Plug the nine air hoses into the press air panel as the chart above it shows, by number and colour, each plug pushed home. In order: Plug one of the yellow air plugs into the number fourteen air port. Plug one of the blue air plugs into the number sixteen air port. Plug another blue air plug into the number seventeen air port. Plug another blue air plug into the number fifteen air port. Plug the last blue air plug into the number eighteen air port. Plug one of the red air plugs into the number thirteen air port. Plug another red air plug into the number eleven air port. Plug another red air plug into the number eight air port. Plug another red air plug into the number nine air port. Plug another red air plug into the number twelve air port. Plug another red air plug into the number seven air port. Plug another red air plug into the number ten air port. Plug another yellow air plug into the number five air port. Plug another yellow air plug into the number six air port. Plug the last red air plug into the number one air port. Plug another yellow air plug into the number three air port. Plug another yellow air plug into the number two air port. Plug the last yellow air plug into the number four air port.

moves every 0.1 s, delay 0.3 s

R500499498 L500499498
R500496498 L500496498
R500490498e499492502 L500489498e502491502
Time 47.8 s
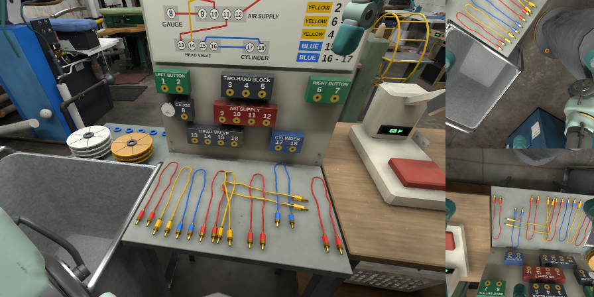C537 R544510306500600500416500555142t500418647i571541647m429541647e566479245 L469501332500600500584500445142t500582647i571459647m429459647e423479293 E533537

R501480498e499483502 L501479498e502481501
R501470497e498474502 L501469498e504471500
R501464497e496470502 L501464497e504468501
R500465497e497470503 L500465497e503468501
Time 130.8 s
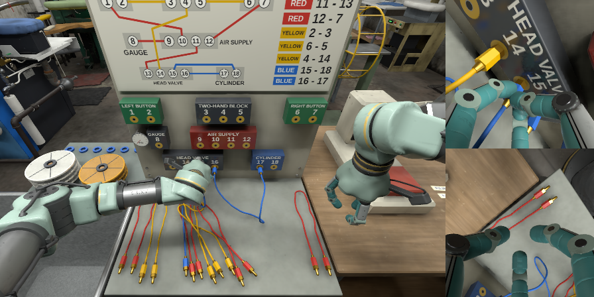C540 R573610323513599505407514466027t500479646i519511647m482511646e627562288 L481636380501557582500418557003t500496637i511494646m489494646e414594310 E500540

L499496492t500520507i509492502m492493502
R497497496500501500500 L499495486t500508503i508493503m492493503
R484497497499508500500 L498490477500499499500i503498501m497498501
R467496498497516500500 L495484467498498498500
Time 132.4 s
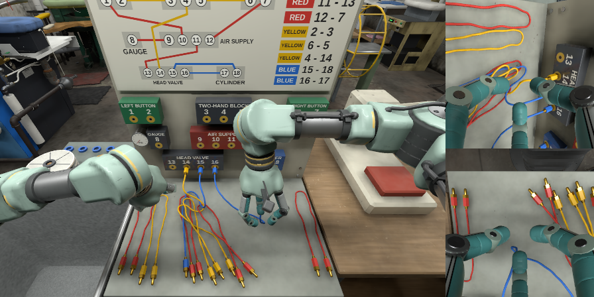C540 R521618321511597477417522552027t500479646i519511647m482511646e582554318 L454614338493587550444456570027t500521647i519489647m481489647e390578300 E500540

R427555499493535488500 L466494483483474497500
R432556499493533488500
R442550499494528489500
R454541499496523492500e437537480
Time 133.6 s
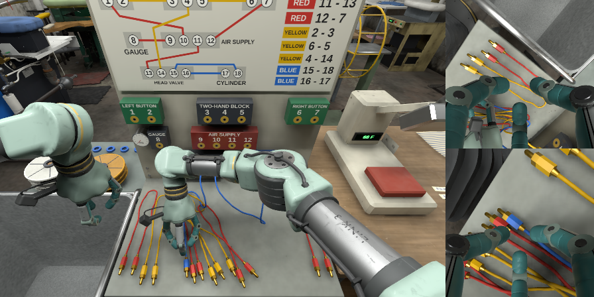C540 R473651320507588453486547587027t500479646i519511647m482511646e529578316 L429610322488599505407487535027t500521647i519489647m481489647e375559288 E500540

R503498499
L502498498
hold
hold
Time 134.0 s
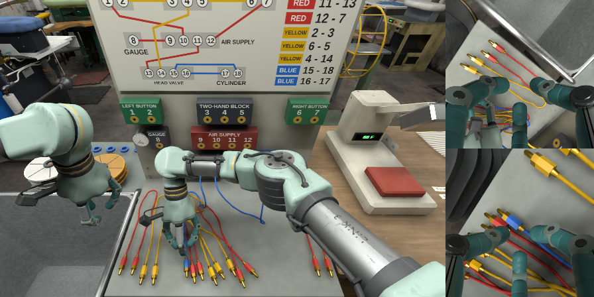C540 R473651320507588453486547587027t500479646i519511647m482511646e529578316 L429610322488599505407487535027t500521647i519489647m481489647e375560287 E500540

R502499498
hold
L501499499
hold
R503501493497500499500t500502499i497498499m502499499
R505506484491499498500t500507497i491495496m508495496e493518492
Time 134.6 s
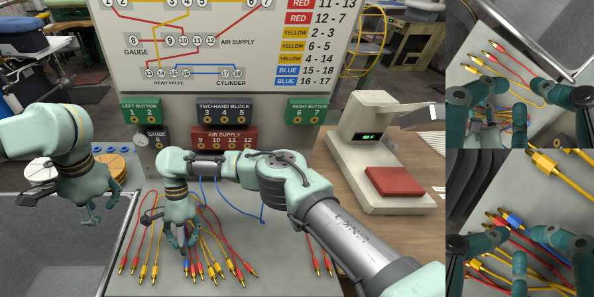C540 R474651320507588454486547587027t500479646i519511647m482511646e529578316 L429610322488599505407487535027t500521647i519489647m481489647e375559287 E500540

R506512478487499498500t500502500i496498499m503498499e489527489
R505516479488499498500t500506498i492496496m508496497e488532486
R504518485492499499500t500497502i503502502m496502502e488528487
R503517491i504503502m496502502e489521489
R502515495e489515491
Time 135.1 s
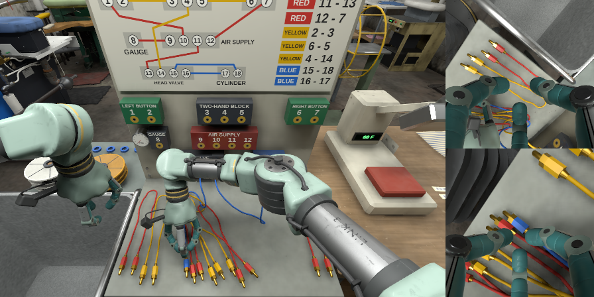C540 R474653317509585448486553584016t500483645i513507644m487508644e529581315 L429610322488599505407487535027t500521647i519489647m481489647e375560288 E500540

R502511497
R501508498m499501501
R501506498500500500500m498503502
hold
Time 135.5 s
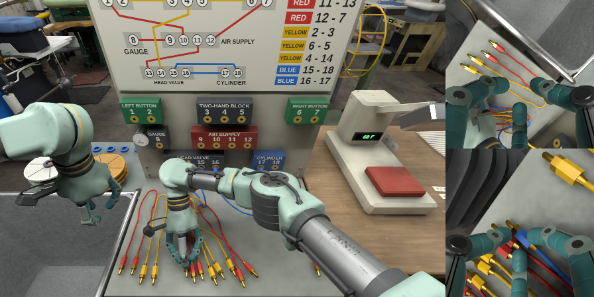C540 R475658314510581442486559580021t500481647i515509646m484509646e527589312 L429610322488599505407487535027t500521647i519489647m481489647e375559288 E500540

Rt500505500i498499501m501504503
Ri497499501m502503503
Rt500506500i497499501m502503502
Rt500505500i500502501m503503502
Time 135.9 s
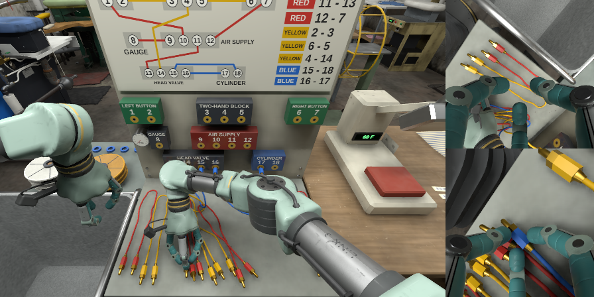C540 R475660314510581442486559580020t500480647i516508646m485504644e525590311 L429610322488599505407487535027t500521647i519489647m481489647e374560288 E500540

R502502496t500501500i499501500m500505502
Rt500507496i491497496m507501498
Rm507501498
Rt500506497
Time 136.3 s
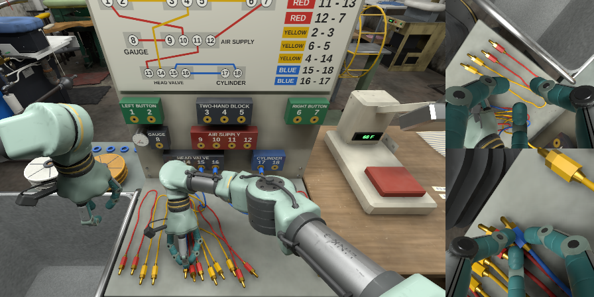C540 R475660314510581442486559580012t500486647i514506646m487502645e525590311 L429610322488599505407487535027t500521647i519489647m481489647e374560288 E500540

R502501497i492497497
R502498497
R502493497
R502487497
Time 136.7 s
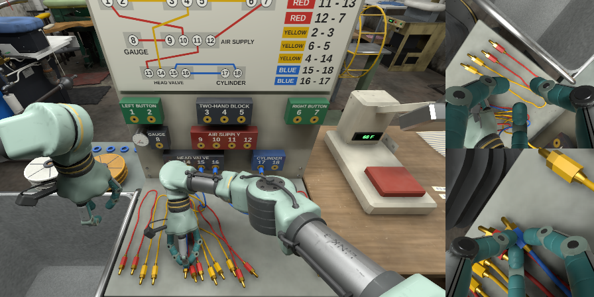C540 R475660314510581442486559580009t500488646i513506646m488502645e525590311 L429610322488599505407487535027t500521647i519489647m481489647e374560288 E500540

R501482498
R501483498m507500497
Rt500502499i493497496m508499496
hold
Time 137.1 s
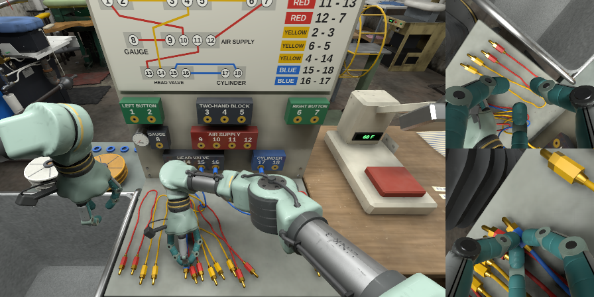C540 R475659314510581442486559580005t500492644i511505646m489503645e526589311 L429610322488599505407487535027t500521647i519489647m481489647e375560287 E500540

hold
Rt500502499i492497496m509498496
hold
R503497499t500504498i488496494m512496494
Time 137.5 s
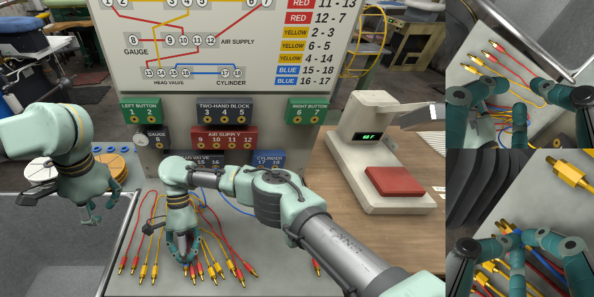C540 R475655314510581442486559580004t500493644i511504645m489503645e528587313 L429610322488599505407487535027t500521647i519489647m481489647e375559288 E500540

R507492501502495504500t500505498i487495493m514496493
R514485503505487508500
R526478507509475515500
R537473511513463521500
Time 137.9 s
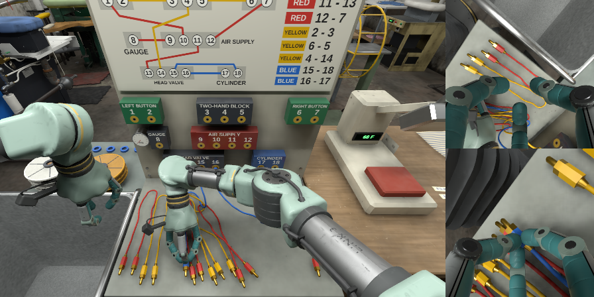C540 R475655314510581442486559580003t500494643i511504645m489503645e528587313 L429610322488599505407487535027t500521647i519489647m481489647e375560288 E500540

R546469515517452525500
R552469518519444526500e570497508
R555470521520439524500e568501503
R556472524521437520500e565506497
